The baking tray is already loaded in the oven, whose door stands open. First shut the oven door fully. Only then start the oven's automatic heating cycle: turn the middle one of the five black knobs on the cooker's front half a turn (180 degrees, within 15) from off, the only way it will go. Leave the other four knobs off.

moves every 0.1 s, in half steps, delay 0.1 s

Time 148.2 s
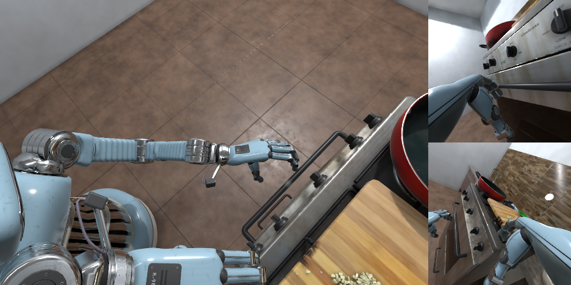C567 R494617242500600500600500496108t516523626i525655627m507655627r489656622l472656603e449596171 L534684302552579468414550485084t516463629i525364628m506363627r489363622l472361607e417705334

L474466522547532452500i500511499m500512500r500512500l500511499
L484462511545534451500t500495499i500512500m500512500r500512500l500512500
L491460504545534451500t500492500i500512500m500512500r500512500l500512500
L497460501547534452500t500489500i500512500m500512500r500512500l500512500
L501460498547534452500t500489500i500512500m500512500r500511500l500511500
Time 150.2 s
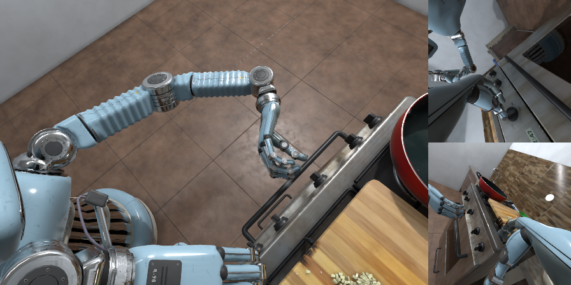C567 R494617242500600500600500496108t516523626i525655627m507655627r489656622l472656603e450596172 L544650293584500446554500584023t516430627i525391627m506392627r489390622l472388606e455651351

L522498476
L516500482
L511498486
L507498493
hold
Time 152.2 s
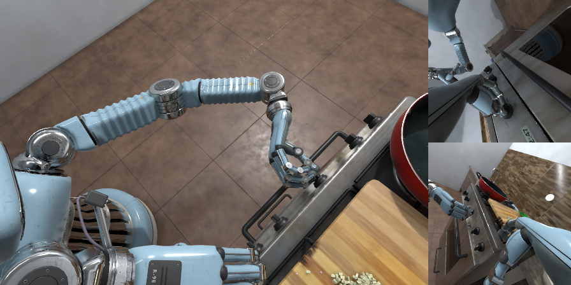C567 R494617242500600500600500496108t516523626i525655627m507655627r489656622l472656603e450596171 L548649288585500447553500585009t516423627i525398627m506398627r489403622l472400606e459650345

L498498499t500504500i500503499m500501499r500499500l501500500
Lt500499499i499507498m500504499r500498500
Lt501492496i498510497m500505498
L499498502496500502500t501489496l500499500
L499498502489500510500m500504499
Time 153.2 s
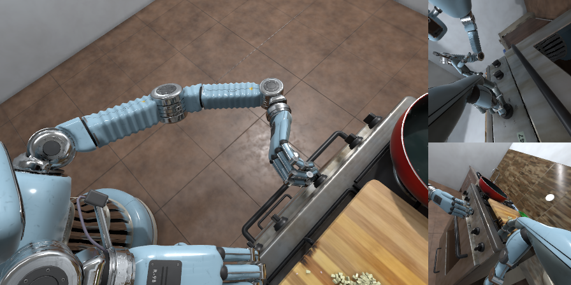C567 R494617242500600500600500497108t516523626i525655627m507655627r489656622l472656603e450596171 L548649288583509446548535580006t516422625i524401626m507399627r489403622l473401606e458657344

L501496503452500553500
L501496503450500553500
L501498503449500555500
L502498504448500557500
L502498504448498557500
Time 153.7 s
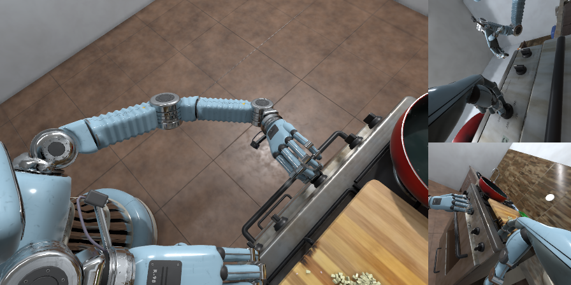C567 R494617242500600500600500497108t516523626i525655627m507655627r489656622l472656603e450596171 L549649288574523437516585550006t516422625i524401626m507399627r489403622l473401606e450670346

L502500504448498557500
L502500504446500556500m499505498
L501500503446500556500
L501500503448500557500
L501502503448500557500
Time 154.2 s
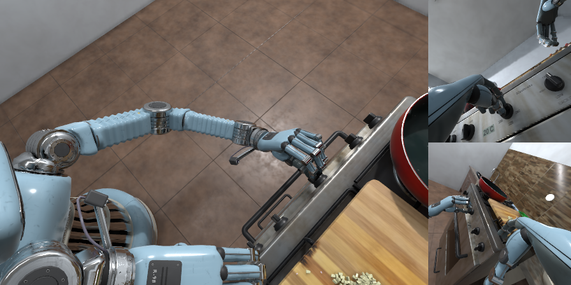C567 R494617242500600500600500497108t516523626i525655627m507655627r489656622l472656603e450596171 L549649288561524425464593501006t516422625i524401626m506399627r489403622l473401606e439683347

L501502503448500557500
L502502501449500555500
L500502500450500553500
L500502500451500552500
L500502500453500548500
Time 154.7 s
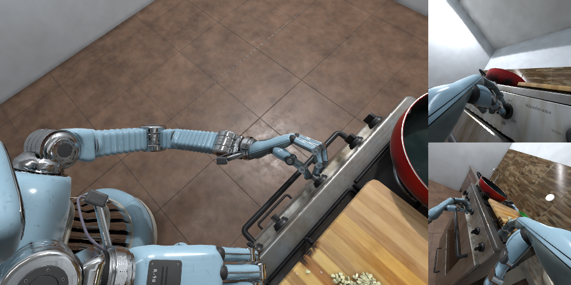C567 R494617242500600500600500497108t516523626i525655627m507655627r489656622l472656603e450596172 L549649289550513414422551463006t516422625i524401626m506399627r489403622l473401606e434700327

L498502499457500546500
L498502499462500542500t501493498
L498502499469500535500m500506498
L498500499476500527500
L498500499484500518500
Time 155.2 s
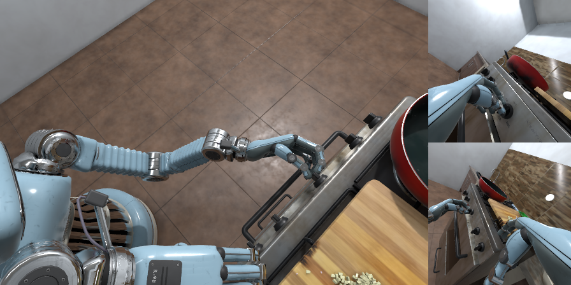C567 R494617242500600500600500496108t516523626i525655627m507655627r489656622l472656603e450596172 L549649289547500412412500453006t516422625i524401627m506398627r489403622l473401606e438701309

hold
hold
L496498500t501495500i500506498m500505498
L494498501t500498501i500502500m500502500
L492498505t500501500i500499500m500499500r500499500l500499500
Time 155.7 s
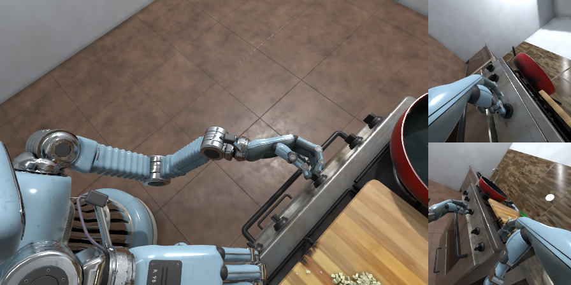C567 R494618242500600500600500497108t516523626i525655627m507655627r489656622l472656603e450596171 L549649289547498412412493453006t516422625i525400627m506398627r489403622l473401606e438700308

L488498511t500503499i499497500m500497500r500496500l500496500
L475496524t500505499i500496499m500495499r500494500l500494500
L461496539t500520502i500479500m500481500r500476500l499478501e475512539
L450498553t500527503i500475502m500471501r500468500l499470503
L444498562t500536502i500470500m500468499r500461499l499461499
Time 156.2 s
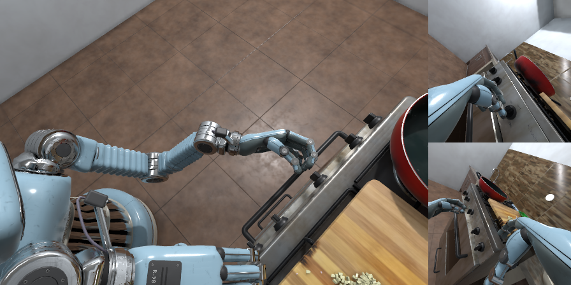C567 R494617242500600500600500496108t516523626i525655627m507655627r489656622l472656603e450596171 L542649296547498412412493453035t516435627i524385628m506384627r489385623l472384608e433703315

L450498553t500535499i500466499m500474500r500470501l501468495
L462498542t501520500m500482499r500479499l502483496
L478498524t500511499i500486499m500487500
Lt500507499m500492500r500495499l500499499
Ll499498498
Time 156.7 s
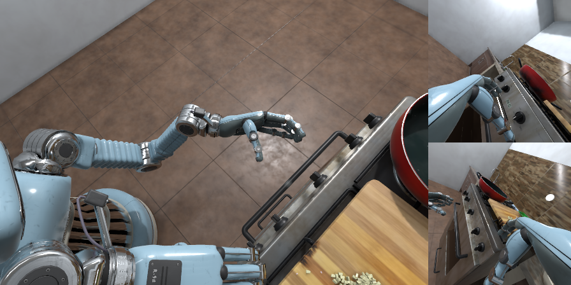C567 R494617242500600500600500497108t516523626i525655627m507655627r489656622l472656603e450596171 L532649307547498412412493453108t516473628i525345627m507347627r489346623l473346605e426705322

L500498500l499498498
hold
hold
hold
hold
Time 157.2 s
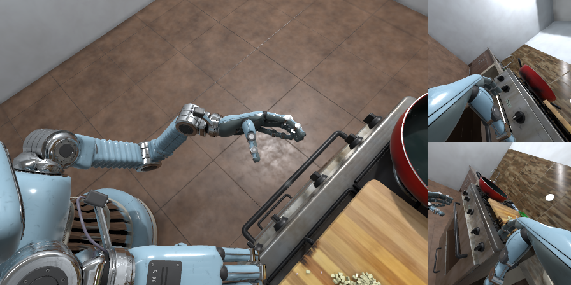C567 R494617242500600500600500496108t516523626i525655627m507655627r489656622l472656603e450596171 L532649307547498412412493453108t516477627i525345627m507345628r489344623l473348606e426705322

hold
hold
hold
hold
hold
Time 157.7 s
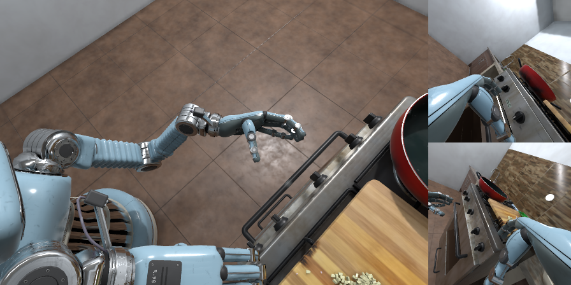C567 R494617242500600500600500496108t516523626i525655627m507655627r489656622l472656603e450596171 L532649307547498412412493453108t516477627i525345627m507345628r489344623l473348606e426705322

done
